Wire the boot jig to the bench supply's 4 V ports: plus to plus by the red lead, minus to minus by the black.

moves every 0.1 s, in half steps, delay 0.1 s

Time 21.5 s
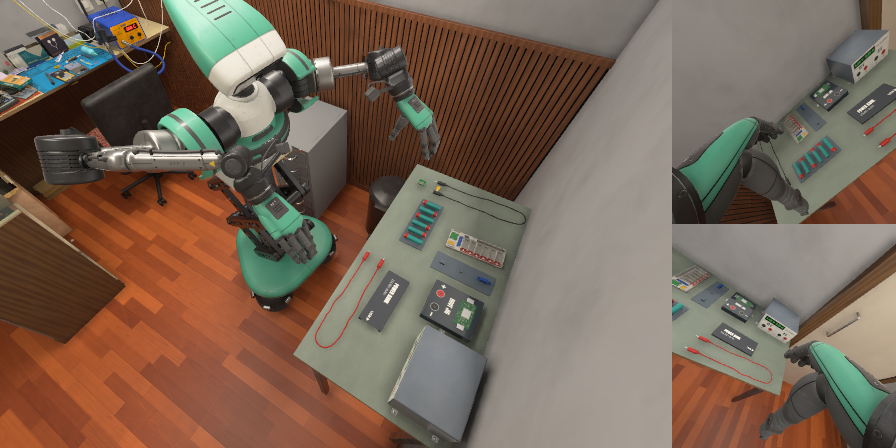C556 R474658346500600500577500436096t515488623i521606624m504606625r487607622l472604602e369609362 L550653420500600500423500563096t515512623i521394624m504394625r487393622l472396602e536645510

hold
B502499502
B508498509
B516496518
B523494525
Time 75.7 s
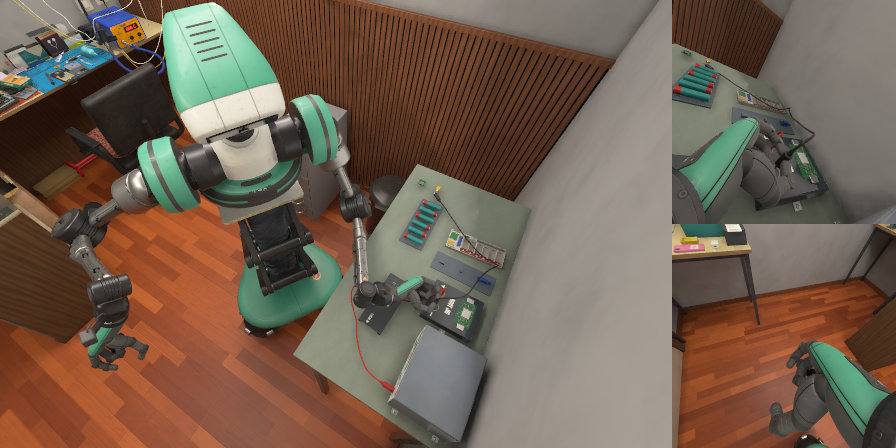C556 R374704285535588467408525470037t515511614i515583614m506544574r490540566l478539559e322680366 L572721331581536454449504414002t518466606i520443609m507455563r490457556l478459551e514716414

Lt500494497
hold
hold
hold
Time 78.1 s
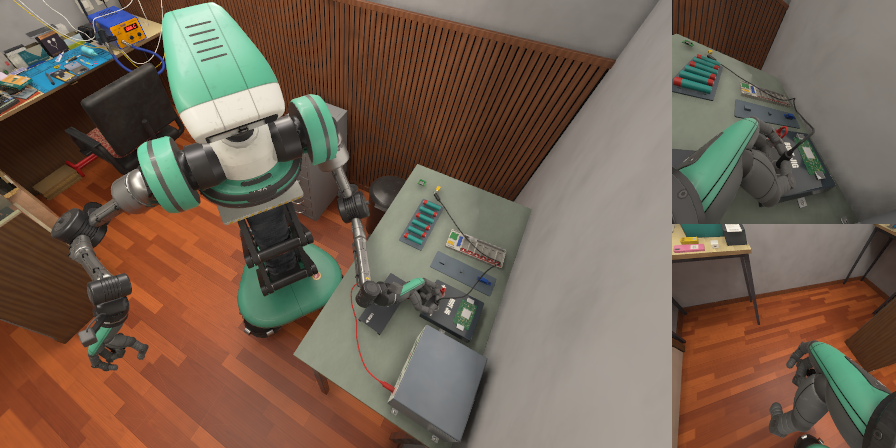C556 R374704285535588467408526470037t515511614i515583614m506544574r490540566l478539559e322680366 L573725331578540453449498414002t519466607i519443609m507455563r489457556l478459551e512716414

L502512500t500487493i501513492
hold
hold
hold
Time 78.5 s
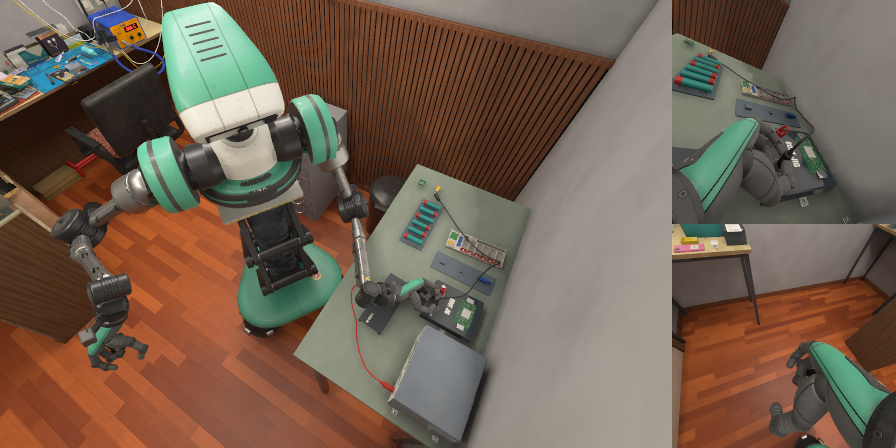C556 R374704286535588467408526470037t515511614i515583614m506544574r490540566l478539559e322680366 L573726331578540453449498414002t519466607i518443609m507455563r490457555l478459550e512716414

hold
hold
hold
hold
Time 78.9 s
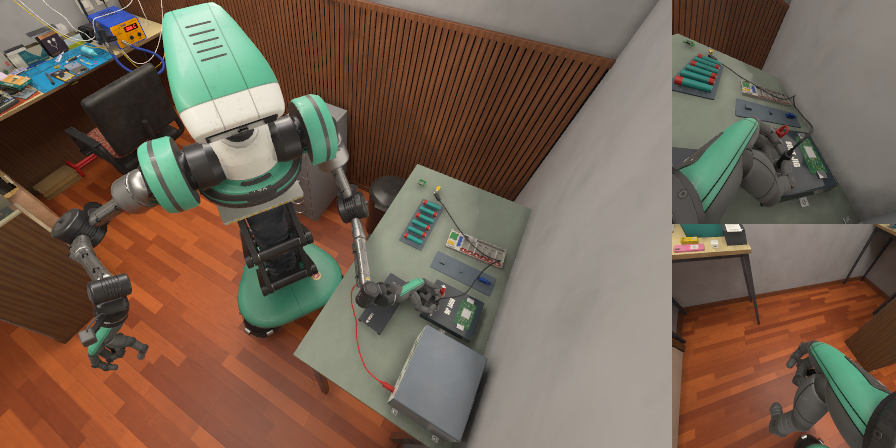C556 R374704285535588467408526470037t515511614i515583614m506544574r490540566l478539559e322680366 L573726331578541453449498414002t519466607i518443609m507455563r489457555l478459550e512716414

hold
L500504500t500488494i503512492m500500501r500500501l500500501
L500500500t499493497i501505496m500501505r500501502l501502502
Lt499499499i500498498m500502508r501502506l501502504
L500500498t499502500i500495499m499500506r500502509l501501505
L502490498500500498500t499502500i500495499m499500508r500501509l500501504
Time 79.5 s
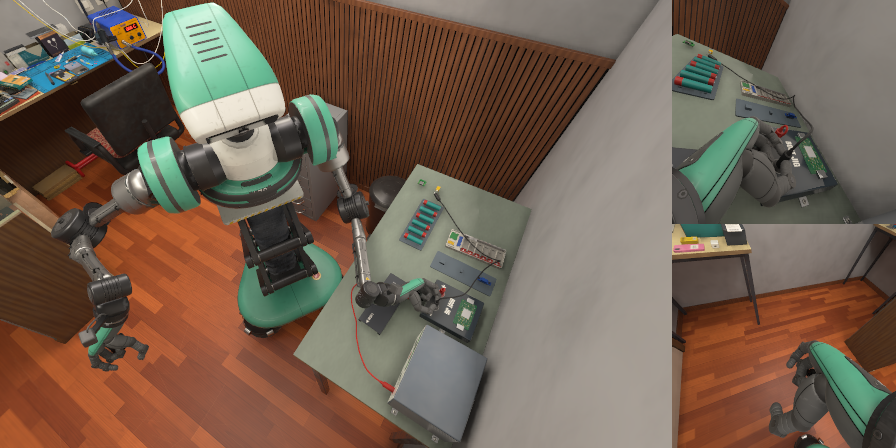C556 R374704285535588467408526470037t515511614i515583614m506544574r490540566l478539559e322680366 L573726331578541453449498414002t519466606i518441608m507457569r490459559l478461554e512716413

L502480498502502498500t499502500m499499507r500500507
L501476496i499497499m500499504r500500505l500500502
L499478496r500500502l501500502
L500484498502500498500t500499500i499499500m500500499r500500499
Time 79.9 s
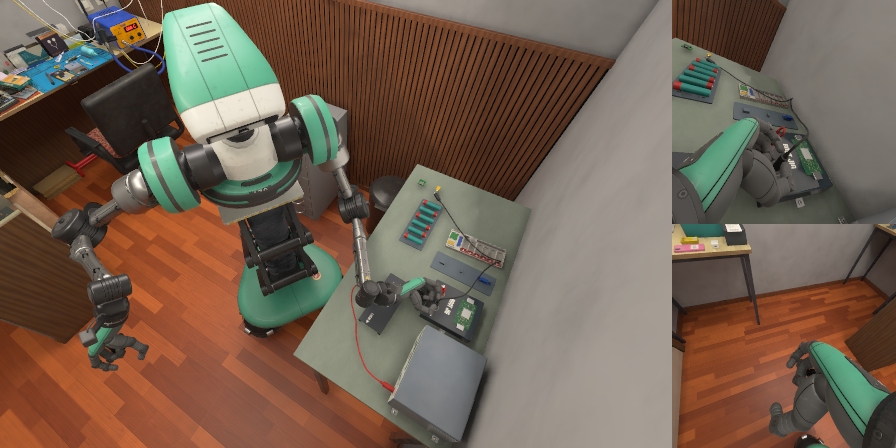C556 R374704285535588467408525470037t515511614i515583614m506544574r490540566l478539559e322680366 L573722330578541453449499414007t517469606i518437607m506456575r490460568l478461557e513716413

L500492498l501500502
Li500501501r500500498
Ll500500501
Li500502500
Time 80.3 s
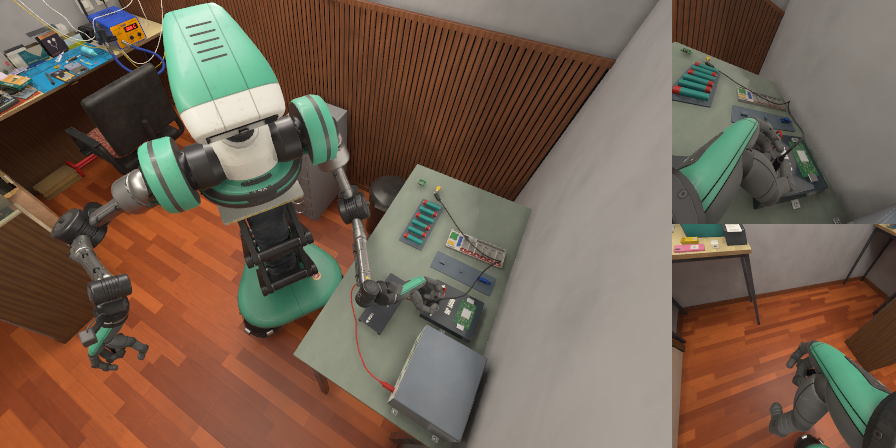C556 R374704285535588467408525470037t515511614i515583614m506544574r490540566l478539559e322680366 L573720330579540453449500414006t518468606i518437608m506456575r490460566l479461560e513716412

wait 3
Lt500496500i501505500
hold
hold
Lt500501499i500502499
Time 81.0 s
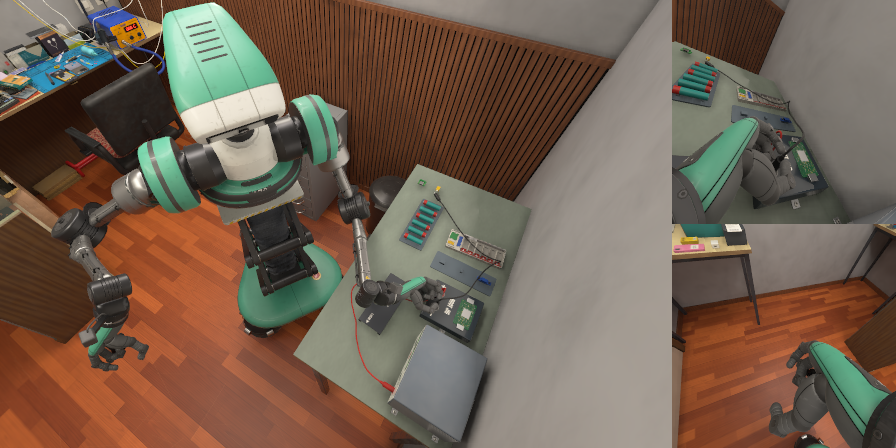C556 R374704285535588467408525470037t515511614i515583614m506544574r490540566l478539559e322680366 L573720330579540453449500414000t518464606i519441608m506456574r490460566l479461560e513716412

Lt501495496i501508495m500500498r500500498l500499498
Lt502488493i503514492m500500497r500500497l501500497
Lt502486492i503514491m500500497r500500497l501500497
Lt501490495i502511494m500500497r500500497l501499497
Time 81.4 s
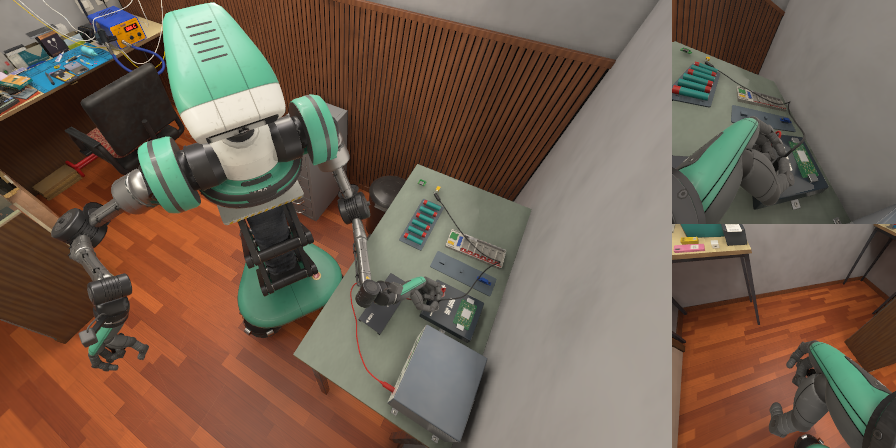C556 R374704285535588467408525470037t515511614i515583614m506544574r490540566l478539559e322680366 L573720330579540453449500414000t518462605i519445607m506457572r490460564l479461557e513716412

L498502500t501493497i502508496m500500497r500500497l501500498
L498508500t500495498i500506497m500500497r500500497l500500498
L498512500t499497499i498504498m500500497r500500497l500500498
L500518500t499498500i499503499m500500497l500500498
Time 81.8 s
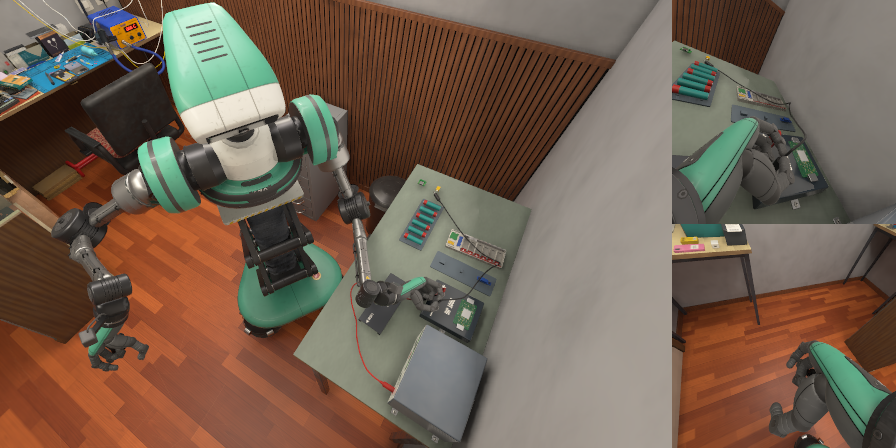C556 R374704285535588467408526470037t515511614i515583614m506544574r490540566l478539559e322680366 L573721330579540453449500414000t519461605i520445607m506456568r490460560l479460554e513716412

L502522500t499499500i500503499m500500497r500499498l500499498
L502524500t499500500i501503499m500499498l500499499
L500522498i501502499m500499501r499498500l500499501
Lt499500501i500501500m500500503r499499502l500500502
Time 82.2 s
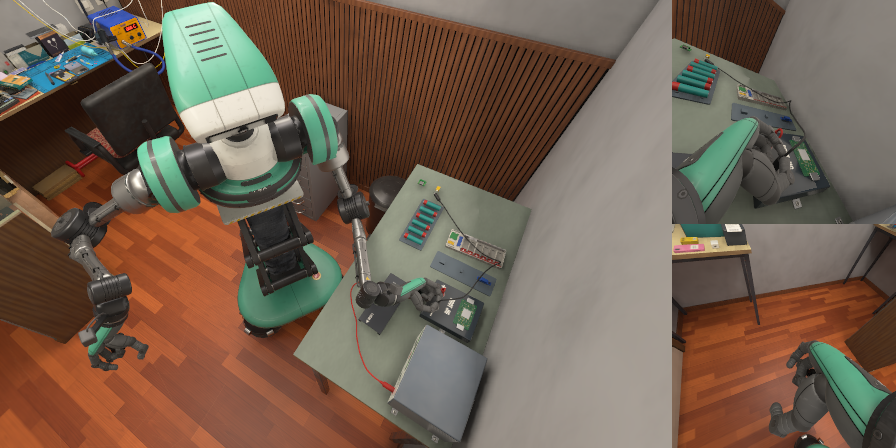C556 R374704286535588467408526470037t515511614i515583614m506544574r490540566l478539559e322680366 L574722330579539453449500414000t519462605i519445607m506456565r490459558l479459552e513716412

Lt499500501m500501504r500500503l500501503
hold
Lm500500502r500500502
Ll501500501
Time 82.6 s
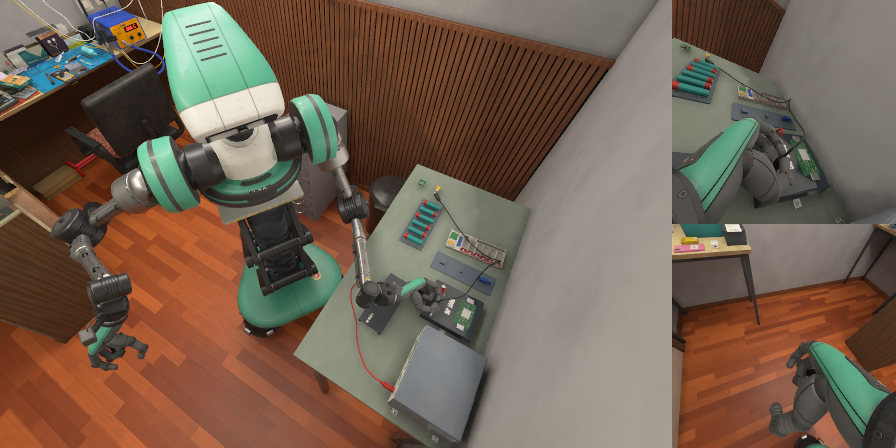C556 R374704286535588467408526470037t515511614i515583614m506544574r490540566l478539559e322680366 L573722330579539453449500414000t519462605i519445607m506456570r490459562l479460556e513716412

hold
L500516498i500502500
L500510498
L500504498
L500498498
L500496498i500501500m500500501
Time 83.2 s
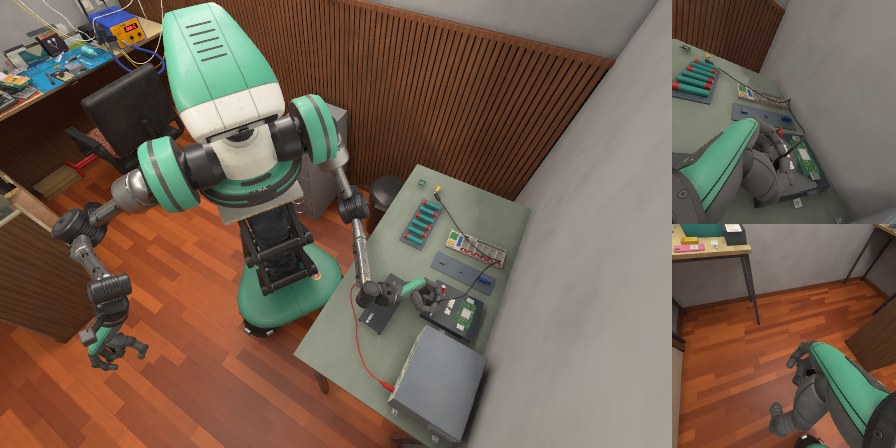C556 R374704285535588467408526470037t515511614i515583614m506544574r490540566l478539559e322680366 L573722330579540453449500414000t518462606i519444608m506456570r490459562l479460556e513716412

L500496498t499502500i499498500m500500502r500500502l500500502
Lt500505501i499495500m500500502
Li499495500m500500502r500500502
Li499496500m500500502r500500502l500500502
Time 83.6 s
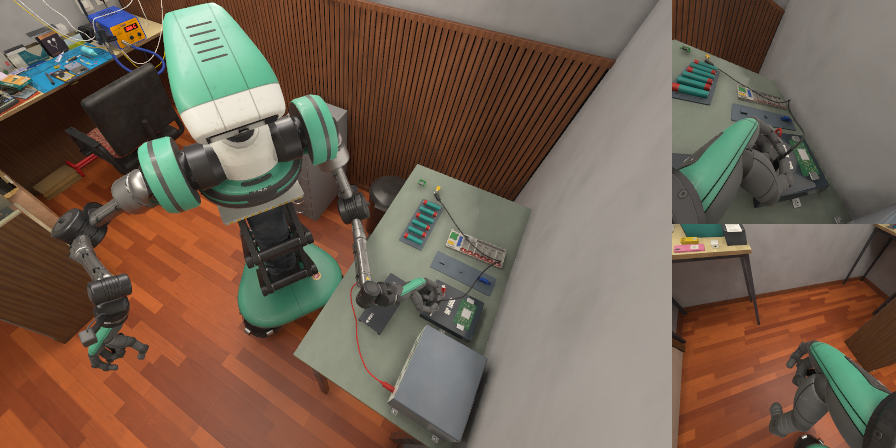C556 R374704285535588467408526470037t515511614i515583614m506544574r490540566l478539559e322680366 L573722329578540453449500414002t518466606i518441608m506456572r490459564l479460558e513716412

L500500502i500497500m500500502
L489492508500502500500t499504500i499494500r500501501
L474480520502504500500i499494500m500500501l501501500
L470472525507510496500t500503500i499494500e484516532
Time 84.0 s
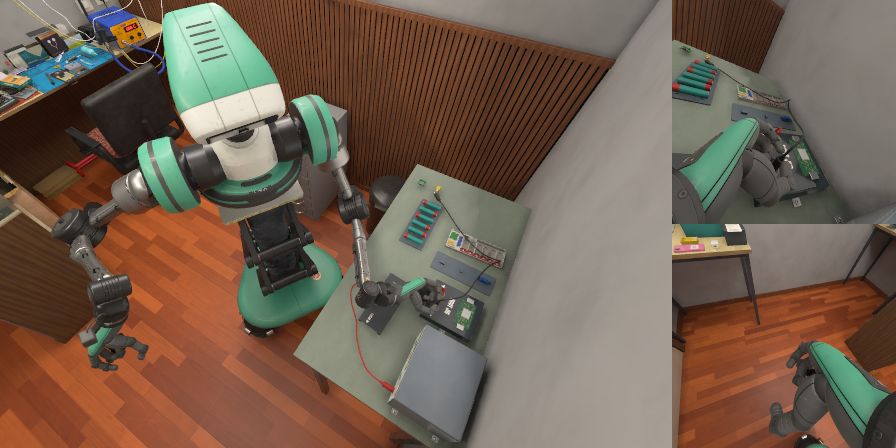C556 R374704285535588467408525470037t515511614i515583614m506544574r490540566l478539559e322680366 L572721330578540452448500415008t517469607i518436608m506456574r490459566l478460559e512717415

L484466522514520491500i500498500e494514542
L495466517518528488500i500502500
L501468516520530488500
L504470520520530488500
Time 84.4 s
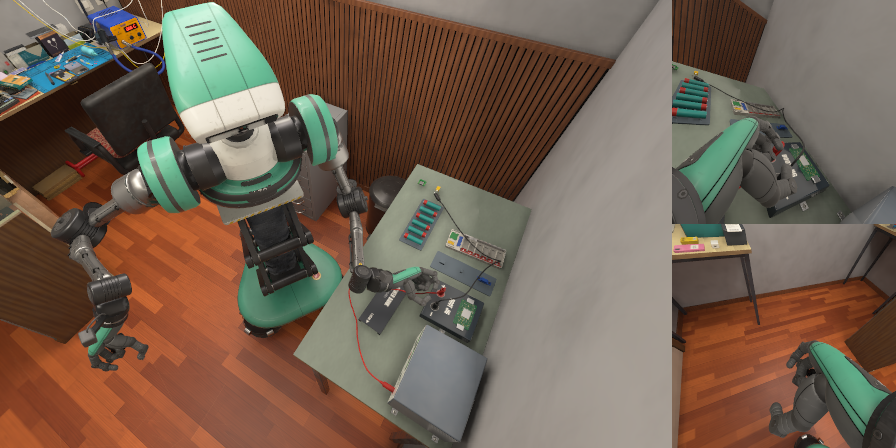C556 R374704285535588467408526470037t515511614i515583614m506544574r490540566l478539559e322680366 L568713335572541444435513425011t518471607i517433608m506457574r490460566l479461559e514719425

L505472523520530488500
L506474527520530488500
L507476531520528488500
L507478533522528487500
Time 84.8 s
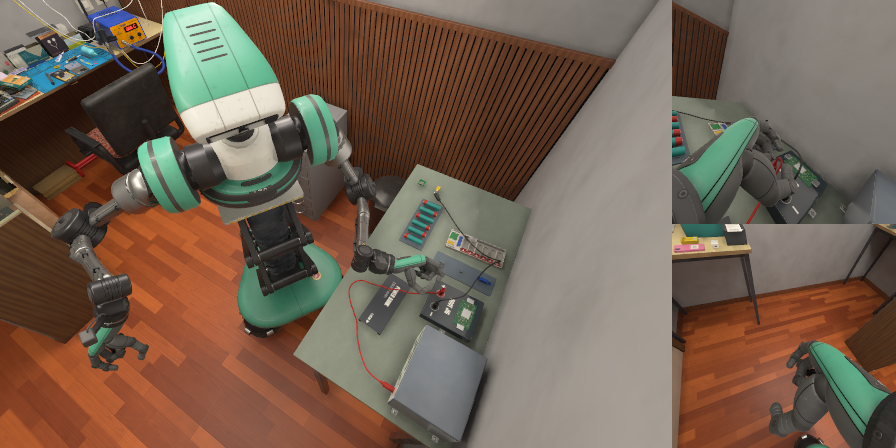C556 R374704285535588467408526470037t515511614i515583614m506544574r490540566l478539559e322680366 L569708340562544436422530445011t518471607i517434608m506457574r490460566l479461559e522716441

L510480537522530489500e548456582
L512482538522530489500e551444585
L513482540522528489500e547434586
L511484545522528489500
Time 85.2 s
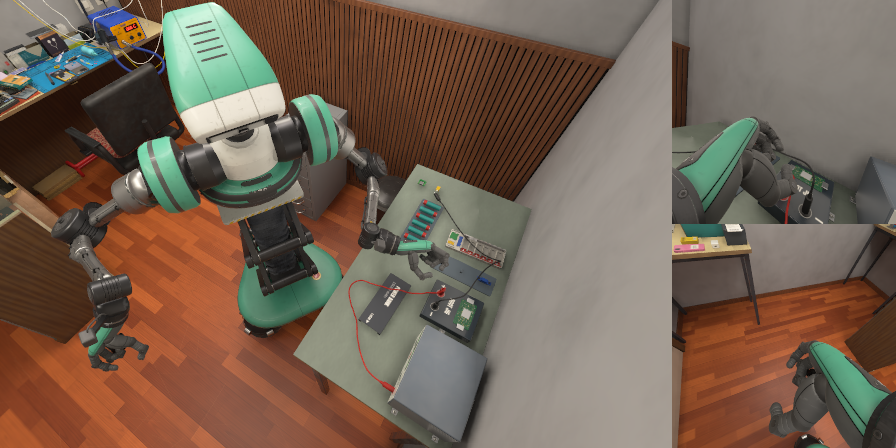C556 R374704285535588467408526470037t515511614i515583614m506544574r490540566l478539559e322680366 L570704347552551431416544469011t518471607i517434608m506457574r490460566l479461559e533704459

L514486546522528489500
L514490548523528491500
L514492548525528491500
L514494548525528491500
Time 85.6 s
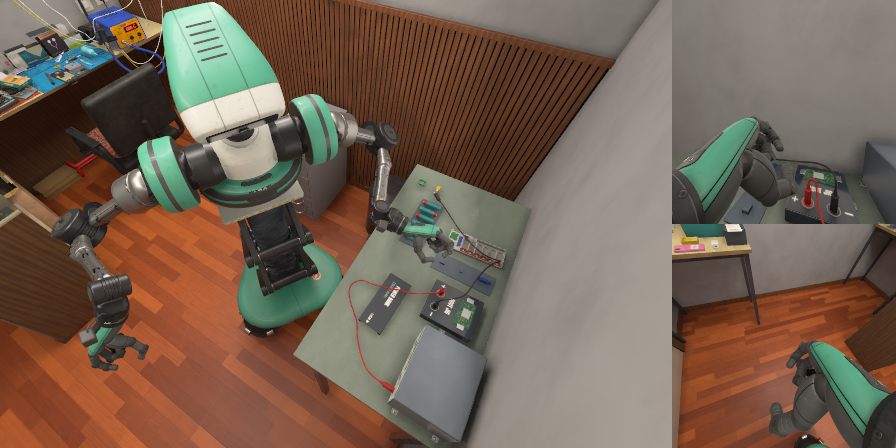C556 R374704285535588467408526469037t515511614i515583614m506544574r490540566l478539559e322680366 L573701358541559430416554496011t518471607i517434608m506457574r490460566l479461559e538684477

L515496552523528491500
L518496556523528491500e441476570
L520496557523528491500e439480562
L520498557523530491500e448470552
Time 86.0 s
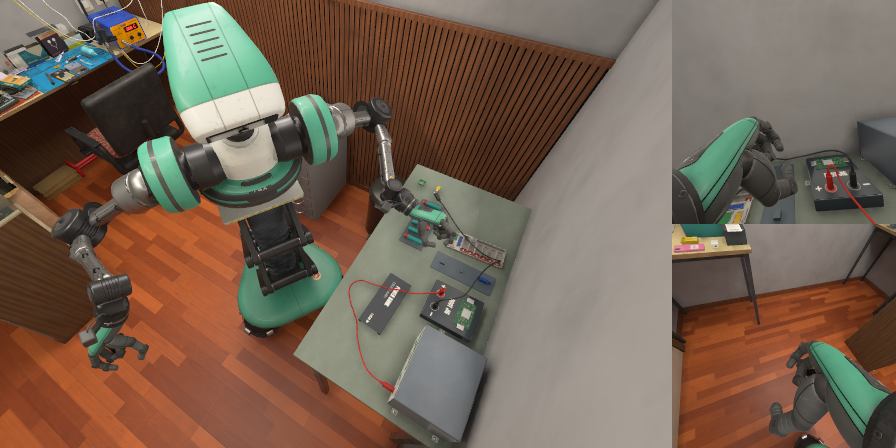C556 R374704285535588467408526470037t515511614i515583614m506544574r490540566l478539559e322680366 L575701369530569434422557525011t518471607i517434608m506457574r490460566l479461559e527677492

L520500557523530491500e462452543
L517500550521526492500e476448532
L513502540517522494500e482462522
L511504534515518495500e482484514
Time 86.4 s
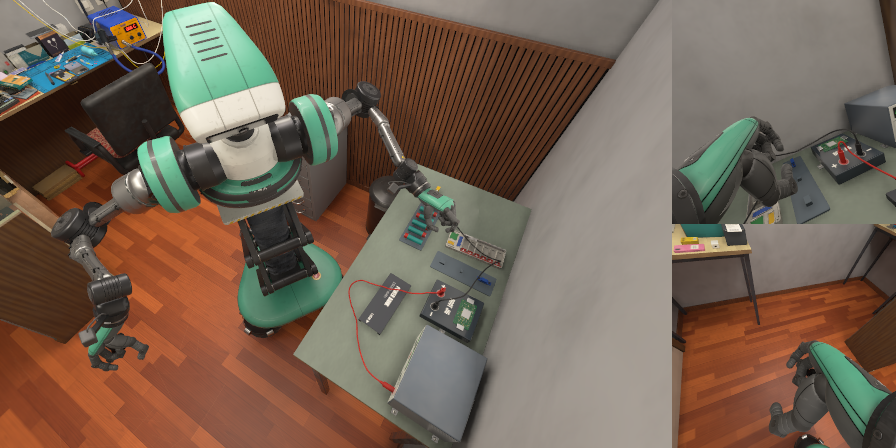C556 R374704285535588467408525470037t515511614i515583614m506544574r490540566l478539559e322680366 L579702381520578441434555551011t518471607i517434608m506457574r490460566l479461559e521667500

L511502532513516495500e480500510
L510502531511516496500e481506508
L510504531512516498500e487502507
L510506531514516497500e493500504
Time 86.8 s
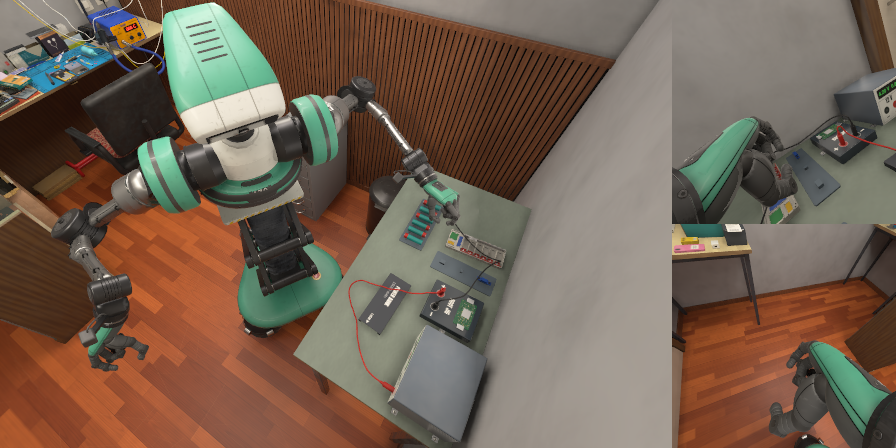C556 R374704285535588467408525470037t515511614i515583614m506544574r490540566l478539559e322680366 L581702387517582445442553562011t518471607i517434608m506457574r490460566l479461559e517667502

L511506534516520497500e492506502
L513508544518526496500e487532497
L515508550520530496500e489554488
L515510552520532498500e496562480
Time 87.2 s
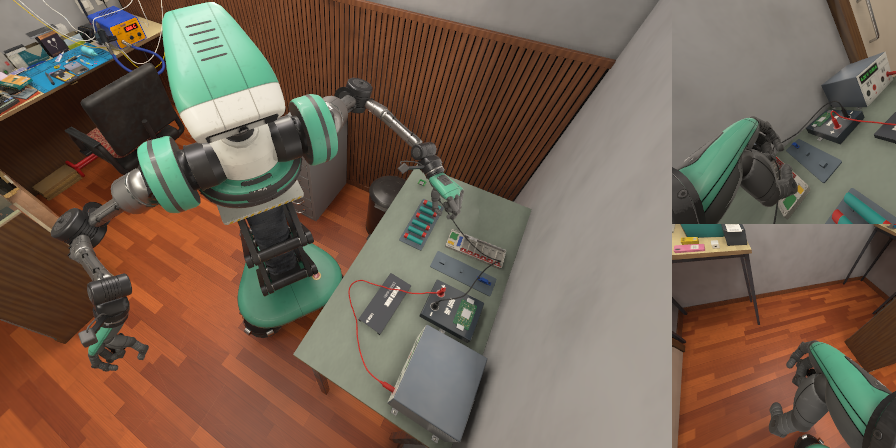C556 R374704285535588467408526470037t515511614i515583614m506544574r490540566l478539559e322680366 L584704396511588454454546576011t518471607i517434608m506457574r490460566l479461559e514673501

L517512552522534497500e509552476
L517514552522534497500e517536476
L517514550522532499500e526514480
L517514550522532499500e534490487
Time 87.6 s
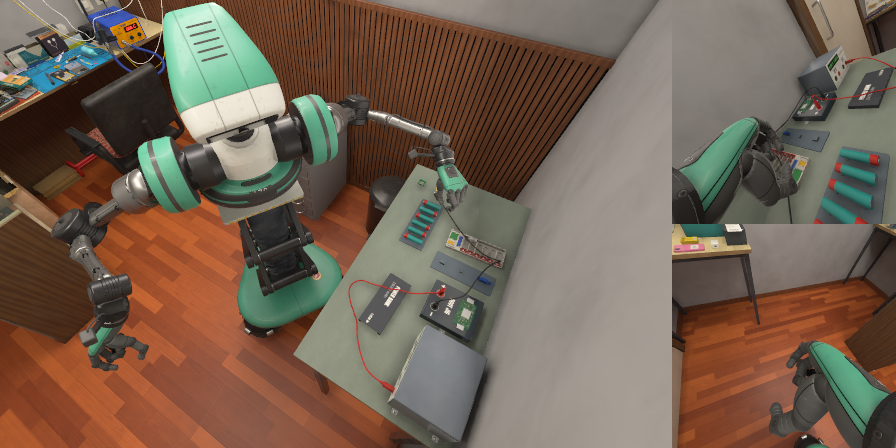C556 R374704285535588467408526470037t515511614i515583614m506544574r490540566l478539559e322680366 L587707408503594466476534591011t518471607i517434608m506457574r490460566l479461559e518682496

L516516548521534502500
L516518546519534504500
L517518543519534504500
L515518542519532504500
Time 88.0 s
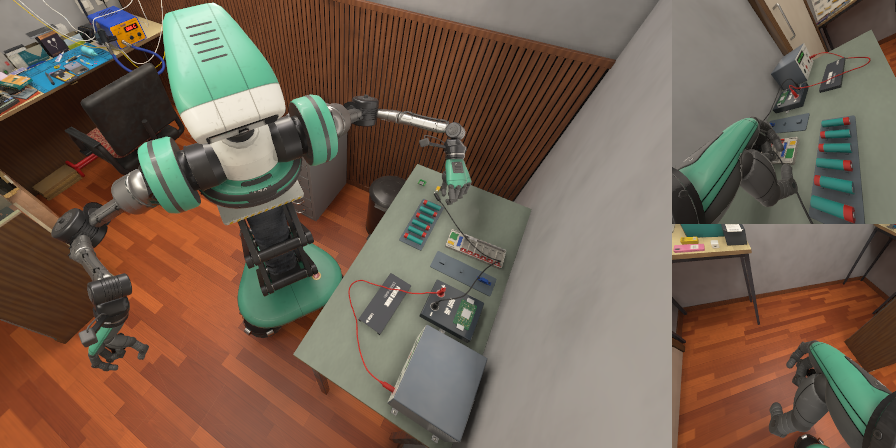C556 R374704285535588467408526470037t515511614i515583614m506544574r490540566l478539559e322680366 L591711419495598480500520598011t518471607i517434608m506457574r490460566l479461559e526677493

L514518538519532504500e541488473
L512520536520534506500e542488469
L513520534520534508500e544478468
L513522532519532510500e545464470
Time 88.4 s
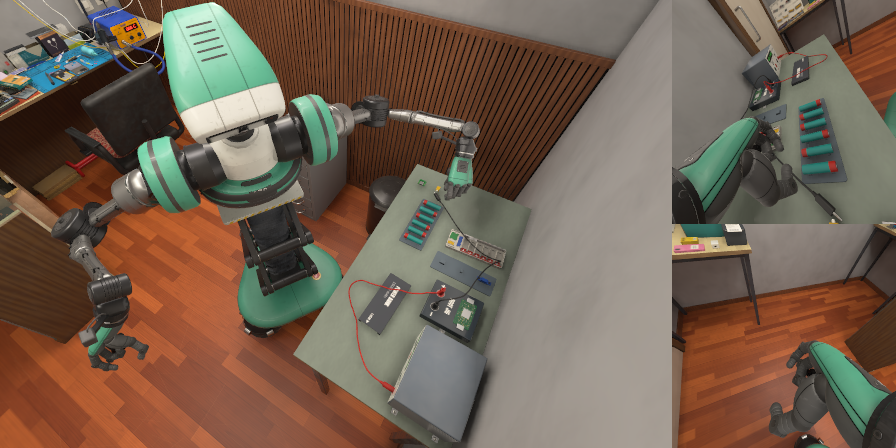C556 R374704285535588467408526470037t515511614i515583614m506544574r490540566l478539559e322680366 L593715428488599496525507597011t518471607i517434608m506457574r490460566l479461559e535673487

L512522528517532511500e544464466
L509522525513532516500
L508522521512532518500
L508526519514532518500
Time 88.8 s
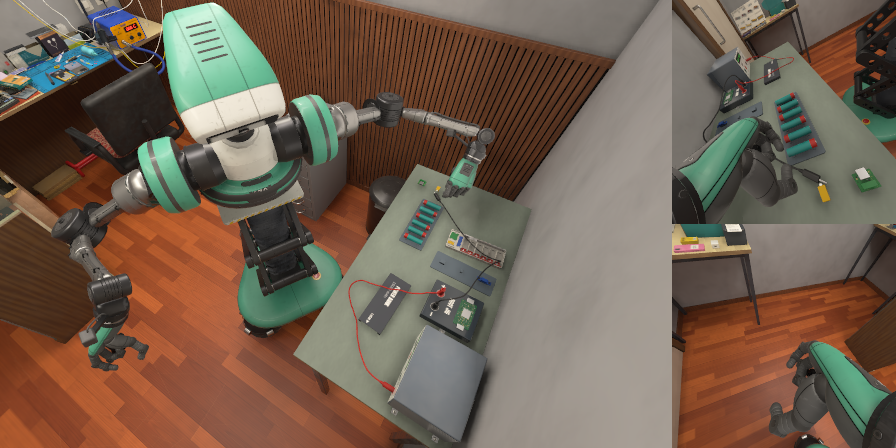C556 R374704285535588467408526470037t515511614i515583614m506544574r490540566l478539559e322680366 L596720434479597511547500588011t518471607i517434608m506457574r490460566l479461559e545666477

L508528517512530518500
L507528515510526516500
L507522513508520511500
L506512507
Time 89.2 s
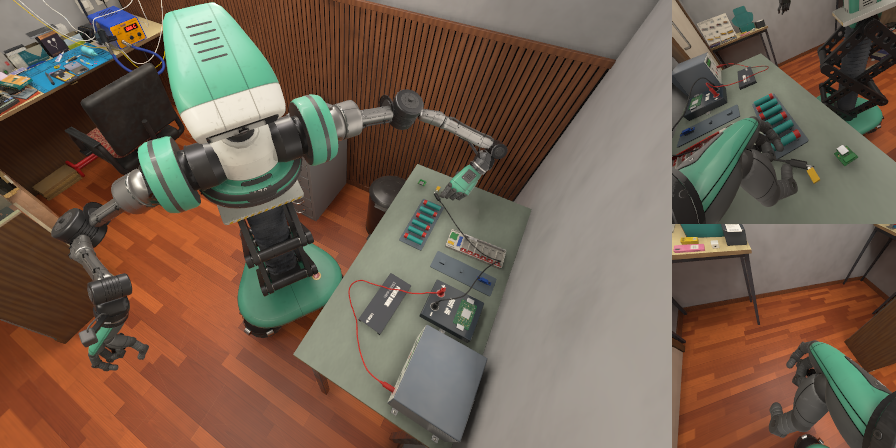C556 R374704285535588467408525470037t515511614i515583614m506544574r490540566l478539559e322680366 L597726438471593524565501576011t518471607i517434608m506457574r490460566l479461559e556654460

L502506502502504500500
hold
L498500500500500500500
hold
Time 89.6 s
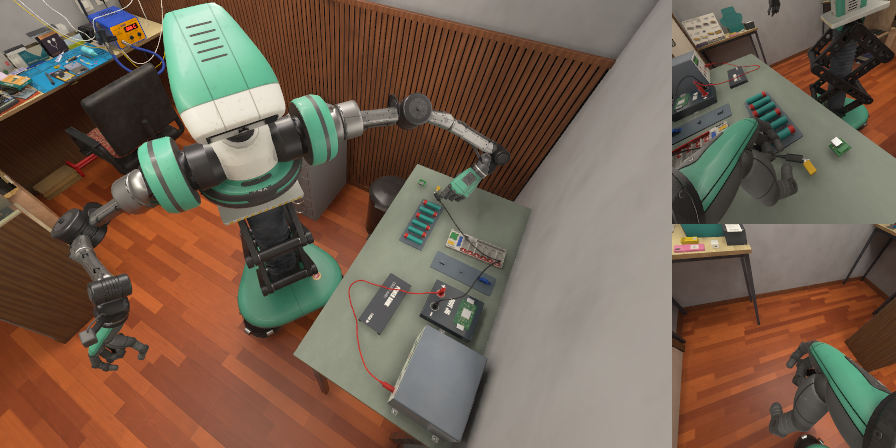C556 R374704285535588467408525470037t515511614i515583614m506544574r490540566l478539559e322680366 L597727439471592526567500574011t518471607i517434608m506457574r490460566l479461559e556653457

hold
hold
L490516500
L478532503
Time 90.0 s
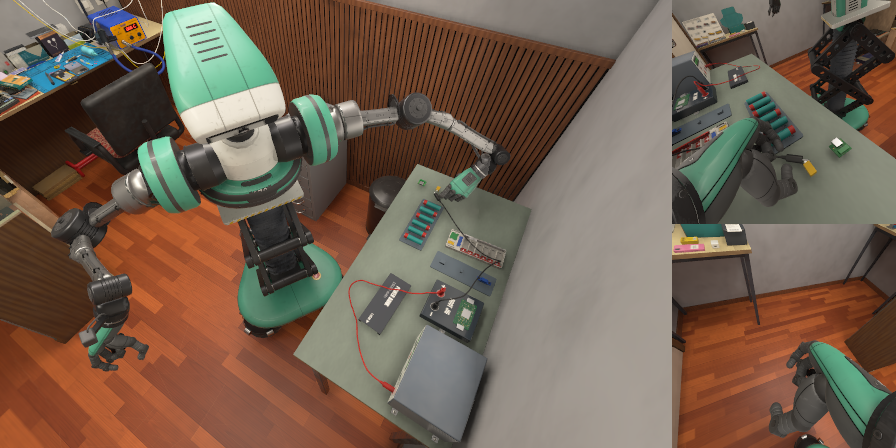C556 R374704285535588467408525470037t515511614i515583614m506544574r490540566l478539559e322680366 L596729439471592526567500574011t518471607i517434608m506457574r490460566l479461559e556653458

L480536502
L488534501
L494528499
L498520498
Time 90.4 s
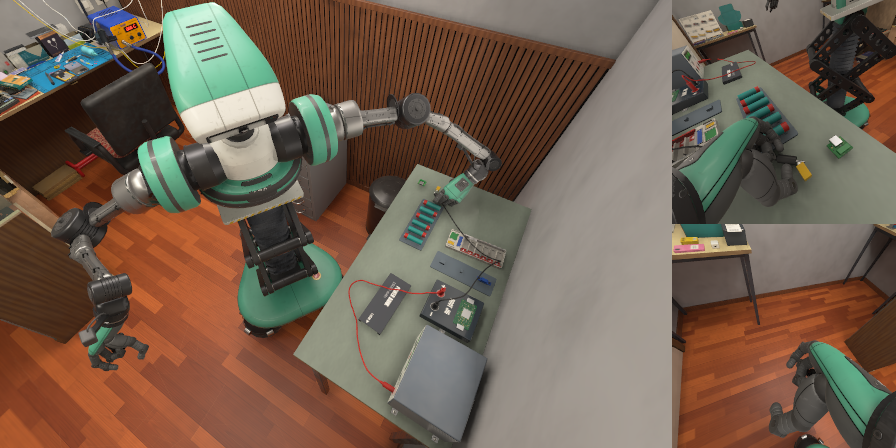C556 R374704285535588467408525470037t515511614i515583614m506544574r490540566l478539559e322680366 L593736439471592526567500574011t518471607i517435608m506457574r490460566l479461559e556654458

L500512500
hold
hold
hold
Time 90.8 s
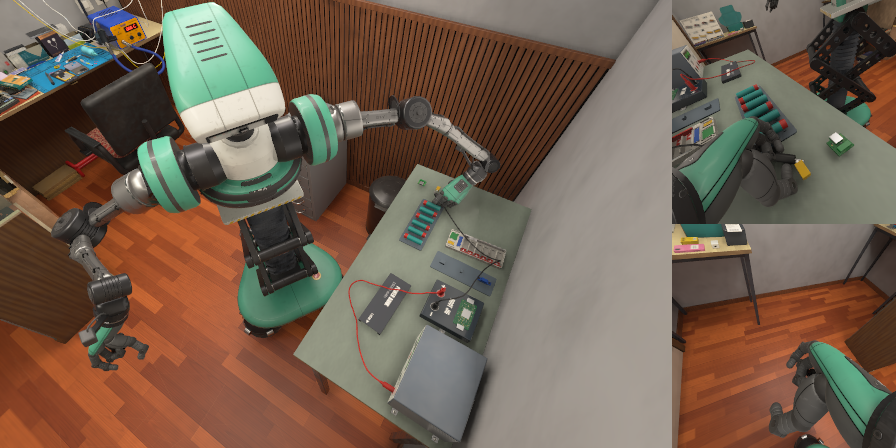C556 R374704285535588467408525470037t515511614i515583614m506544574r490540566l478539559e322680366 L593737439470592525567501574010t518471607i518436607m506457574r490460566l479461559e556654457

hold
Li500497502
hold
Lt500497500i500502501
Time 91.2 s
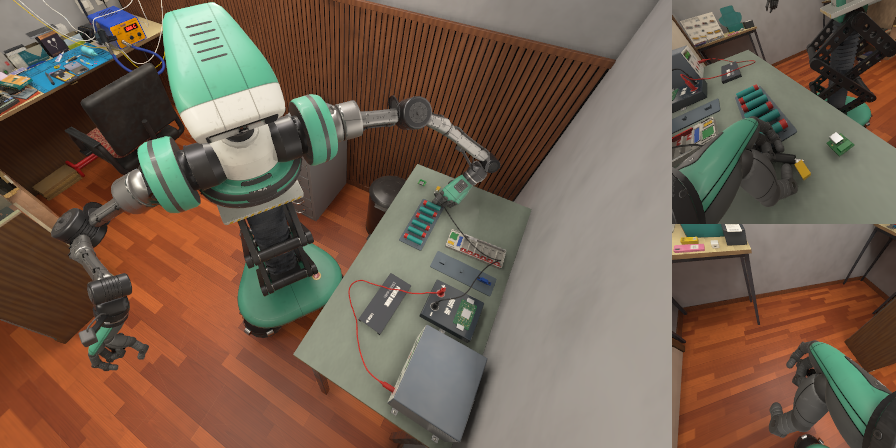C556 R374704285535588467408525470037t515511614i515583614m506544574r490540566l478539559e322680366 L593737439470592525567501574010t518471607i518436608m506457574r490460566l479461559e556654457

Lt500495500i500505500
Li500505500
Lt500496500i501505500
Lt500500499i500502499
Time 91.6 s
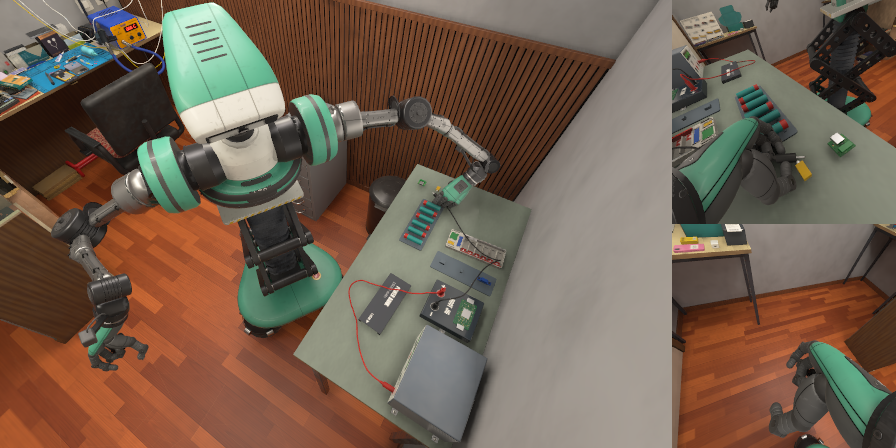C556 R374704285535588467408526470037t515511614i515583614m506544574r490540566l478539559e322680366 L593737439471592525567501574004t518467607i518440609m506457574r490460566l479461559e556654457

Lt500496496i501506496m500500498r500500498l500499498
Lt501492495i502510494m500500497r500500497l500500497
Lt501491495m500500497r500500497l501500497
L500500502t501490496i502510496m500500497r500500497l501500497
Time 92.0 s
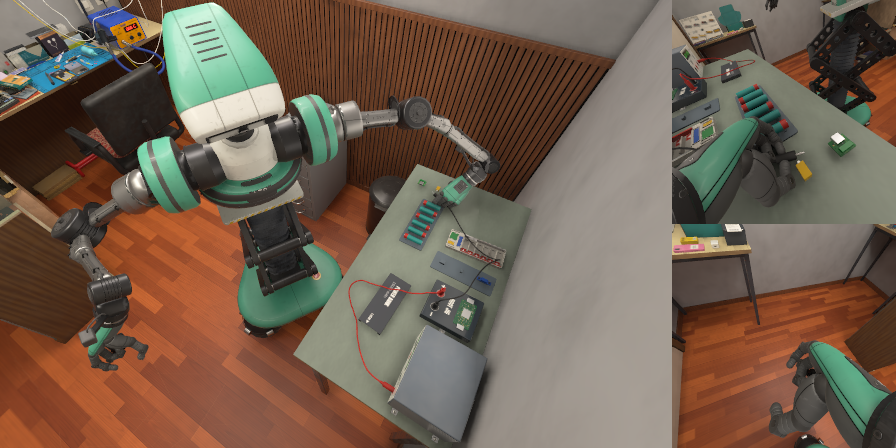C556 R374704285535588467408526470037t515511614i515583614m506544574r490540566l478539559e322680366 L593737439471592526567501574001t518466605i519443606m506457571r490460563l479461557e556654457

L500492502i501510496m500500497r500500497
L500478502t500491496i500509496m500500497r500500497l500500498
L500460500t500495497i500505498m500500497r500500497l500500498
L498450498i501504498m500500497l500499498
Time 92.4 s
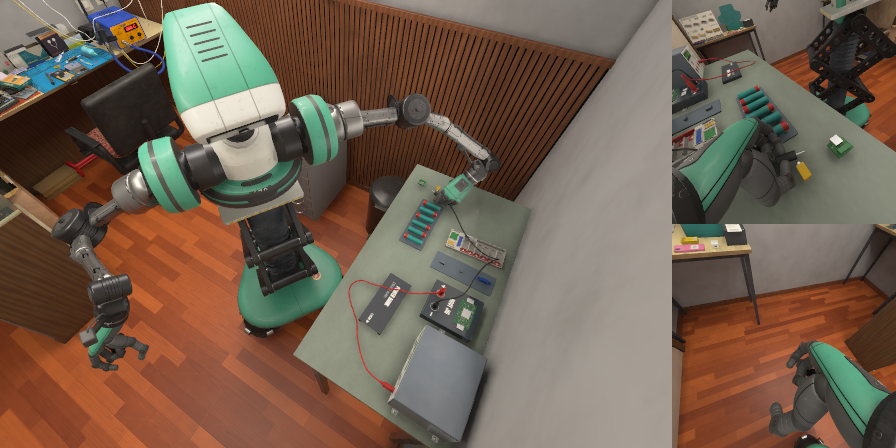C556 R374704285535588467408525470037t515511614i515583614m506544574r490540566l478539559e322680366 L593733439471592526567500574001t518466606i519443607m506457567r490460559l479461554e555655462

L500456500m500500497r500499498l500499498
L500466502t500494497i501506497
L500480500t500495498i501505498m500499498r500499499l500499499
Lt500496498r499499499
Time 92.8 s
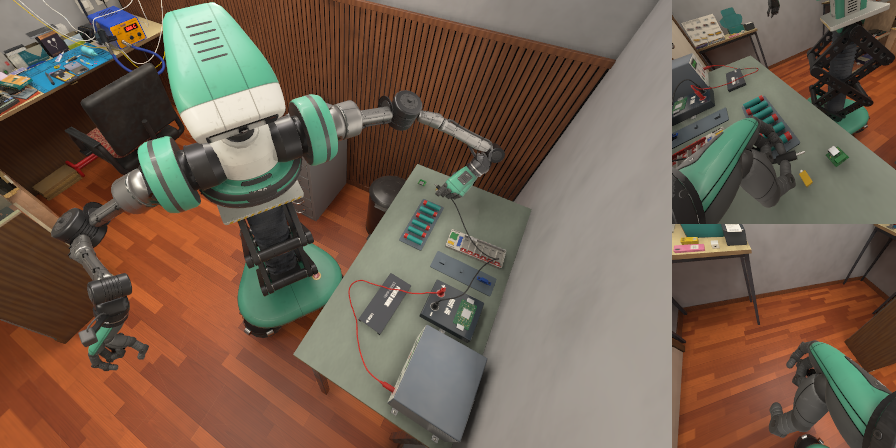C556 R374704285535588467408525470037t515511614i515583614m506544574r490540566l478539559e322680366 L593725439471592526567500574001t518466606i519443608m506456564r490459557l479460552e552660468

Lm500499499l500499499
Lm500499499r500499499
Lr500499499
hold
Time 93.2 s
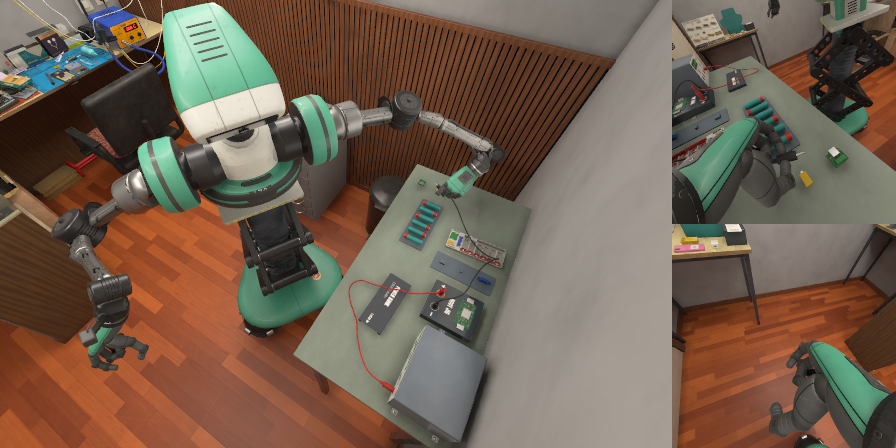C556 R374704285535588467408525470037t515511614i515583614m506544574r490540566l478539559e322680366 L593725439471592526567500574002t518466606i519443608m506455563r490458556l478459551e552660468

hold
hold
hold
hold
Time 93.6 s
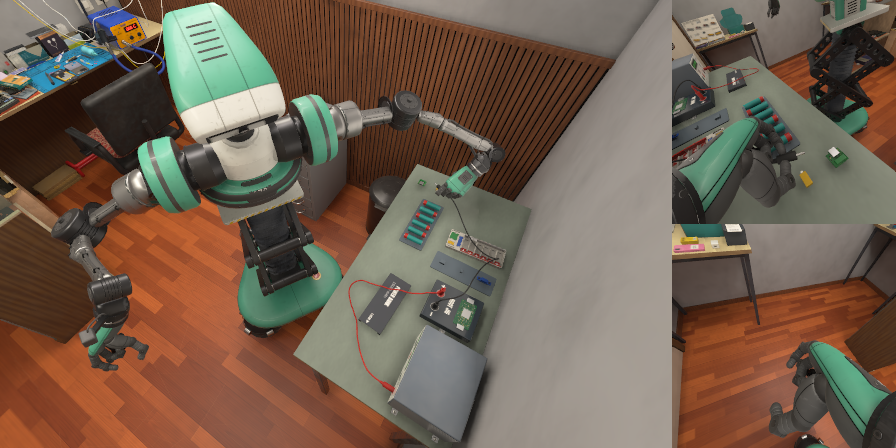C556 R374704285535588467408525470037t515511614i515583614m506544574r490540566l478539559e322680366 L593725439471592526567500574002t518466606i519443608m506455563r490458556l478459551e552660468

hold
hold
hold
hold
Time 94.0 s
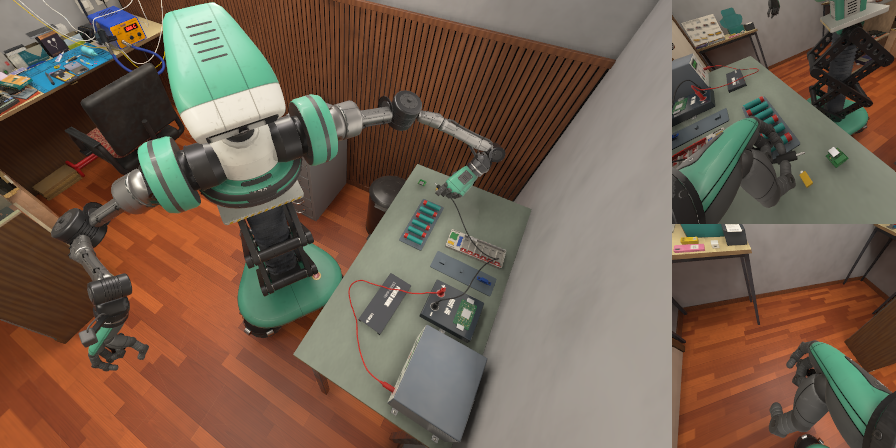C556 R374704285535588467408525470037t515511614i515583614m506544574r490540566l478539559e322680366 L593725439471592526567500574002t518466606i519443608m506455563r490458556l478459551e552660468

hold
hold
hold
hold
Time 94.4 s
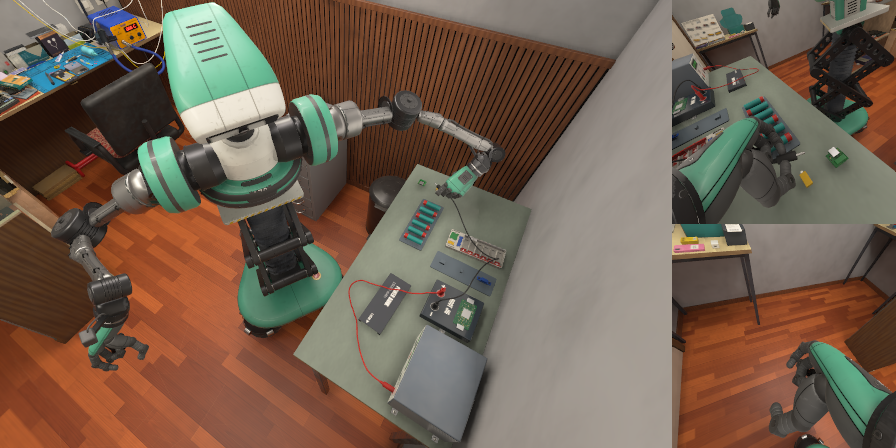C556 R374704285535588467408525470037t515511614i515583614m506544574r490540566l478539559e322680366 L593725439471592526567500574002t518466606i519443608m506455563r490458556l478459551e552660468

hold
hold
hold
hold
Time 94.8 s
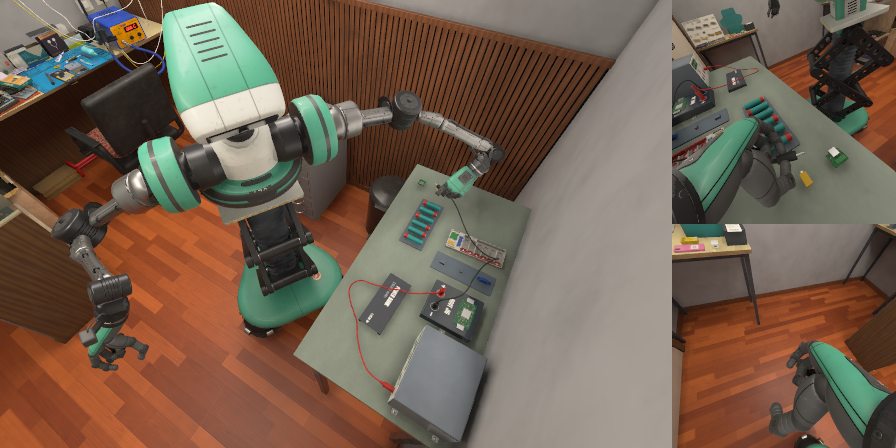C556 R374704285535588467408525470037t515511614i515583614m506544574r490540566l478539559e322680366 L593725439471592526567500574002t518466606i519443608m506455563r490458556l478459551e552660468

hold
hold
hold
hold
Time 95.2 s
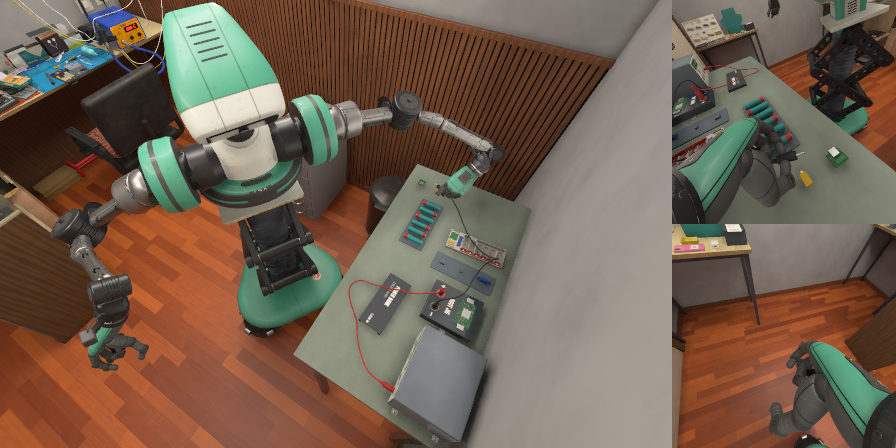C556 R374704285535588467408525470037t515511614i515583614m506544574r490540566l478539559e322680366 L593725439471592526567500574002t518466606i519443608m506455563r490458556l478459551e552660468

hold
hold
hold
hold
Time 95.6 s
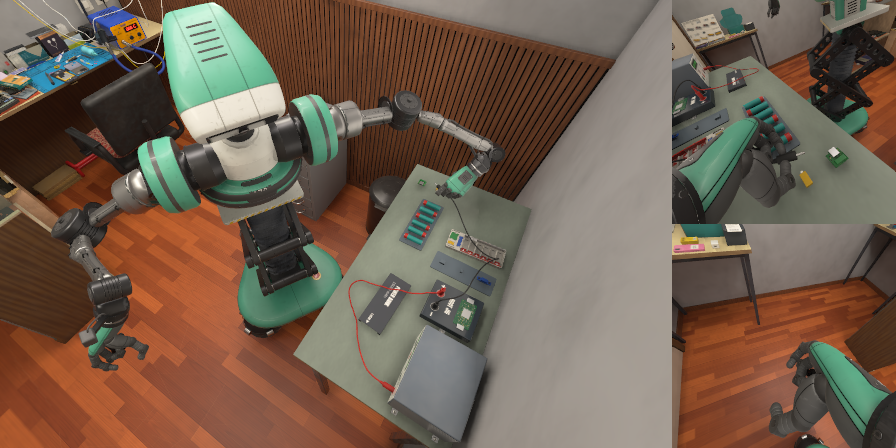C556 R374704285535588467408525470037t515511614i515583614m506544574r490540566l478539559e322680366 L593725439471592526567500574002t518466606i519443608m506455563r490458556l478459551e552660468

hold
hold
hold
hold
